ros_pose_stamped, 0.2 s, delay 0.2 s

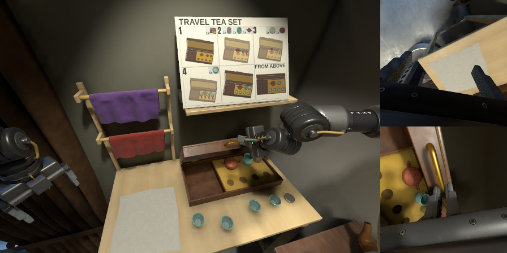R 530 -360 270, 76 -1 -65, 65 -1 76, 9. L 447 317 262, 0 0 -100, 75 -66 0, 110. Base. Head -14 35. Camera 135 -22 680, 79 -20 -58, -25 -97 0
right_pose: {position: {x: 0.5301, y: -0.3599, z: 0.2696}, orientation: {x: 0.648, y: 0.636, z: 0.293, w: 0.298}}
right_gripper: {position: 0.0089}
left_pose: {position: {x: 0.4472, y: 0.3175, z: 0.2619}, orientation: {x: -0.911, y: -0.413, z: -0.001, w: 0.001}}
left_gripper: {position: 0.1100}
base: {forward: 0.0000, left: 0.0000, turn_left: 0.000}
head: {pan: -0.249, tilt: 0.619}

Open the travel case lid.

right_pose: {position: {x: 0.5617, y: -0.3607, z: 0.2844}, orientation: {x: 0.625, y: 0.612, z: 0.340, w: 0.345}}
right_gripper: {position: 0.0076}
left_pose: {position: {x: 0.4476, y: 0.3175, z: 0.2617}, orientation: {x: -0.911, y: -0.413, z: -0.001, w: 0.002}}
base: {forward: 0.0001, left: 0.0000, turn_left: 0.000}
